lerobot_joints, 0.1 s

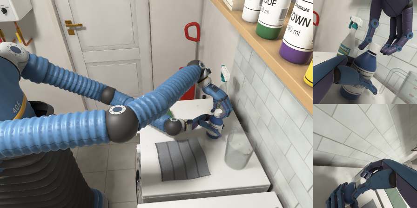R joints 92 2 -99 55 -132 92 -78, 963 47 166, 14 -13 -98, 67 -72 19, 50, tips 15 9 144, 23 73 142, 6 74 142, -10 74 138. L joints 47 16 -56 80 -29 -59 148, 976 19 66, 84 -44 -31, -50 -86 -14, 40, tips 14 -13 145, 22 -69 141, 6 -66 142, -10 -74 138. Torso joints 415. Camera 628 -722 899, 4 76 -65, 100 -8 -3
{"right_j1.pos": 92.0, "right_j2.pos": 1.7, "right_j3.pos": -98.8, "right_j4.pos": 55.4, "right_j5.pos": -131.6, "right_j6.pos": 92.3, "right_j7.pos": -77.6, "right_grip.pos": 43, "right_thumb_x.pos": 14.7, "right_thumb_y.pos": 8.7, "right_thumb_z.pos": 143.9, "right_index_x.pos": 22.9, "right_index_y.pos": 73.1, "right_index_z.pos": 141.9, "right_middle_x.pos": 6.1, "right_middle_y.pos": 73.9, "right_middle_z.pos": 141.9, "right_ring_x.pos": -10.4, "right_ring_y.pos": 74.3, "right_ring_z.pos": 137.7, "left_j1.pos": 47.4, "left_j2.pos": 16.4, "left_j3.pos": -55.6, "left_j4.pos": 80.0, "left_j5.pos": -28.9, "left_j6.pos": -59.4, "left_j7.pos": 147.8, "left_grip.pos": 34, "left_thumb_x.pos": 14.3, "left_thumb_y.pos": -12.9, "left_thumb_z.pos": 145.3, "left_index_x.pos": 22.2, "left_index_y.pos": -69.2, "left_index_z.pos": 141.2, "left_middle_x.pos": 5.6, "left_middle_y.pos": -66.5, "left_middle_z.pos": 142.4, "left_ring_x.pos": -10.4, "left_ring_y.pos": -73.5, "left_ring_z.pos": 138.3, "t1.pos": 414.9}

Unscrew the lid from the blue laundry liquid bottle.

{"right_j1.pos": 90.9, "right_j2.pos": -6.2, "right_j3.pos": -98.6, "right_j4.pos": 40.5, "right_j5.pos": -129.4, "right_j6.pos": 101.7, "right_j7.pos": -71.4, "right_grip.pos": 41, "right_thumb_x.pos": 14.7, "right_thumb_y.pos": 8.9, "right_thumb_z.pos": 143.8, "right_index_x.pos": 22.9, "right_index_y.pos": 71.1, "right_index_z.pos": 141.9, "right_middle_x.pos": 6.1, "right_middle_y.pos": 70.9, "right_middle_z.pos": 141.9, "right_ring_x.pos": -10.4, "right_ring_y.pos": 71.3, "right_ring_z.pos": 137.7, "left_j1.pos": 47.4, "left_j2.pos": 16.4, "left_j3.pos": -55.6, "left_j4.pos": 80.0, "left_j5.pos": -28.8, "left_j6.pos": -59.5, "left_j7.pos": 147.6, "left_grip.pos": 21, "left_thumb_x.pos": 15.3, "left_thumb_y.pos": -40.5, "left_thumb_z.pos": 144.6, "left_index_x.pos": 21.7, "left_index_y.pos": -60.2, "left_index_z.pos": 140.0, "left_middle_x.pos": 5.3, "left_middle_y.pos": -58.1, "left_middle_z.pos": 139.1, "left_ring_x.pos": -10.1, "left_ring_y.pos": -66.4, "left_ring_z.pos": 137.0, "t1.pos": 414.8}
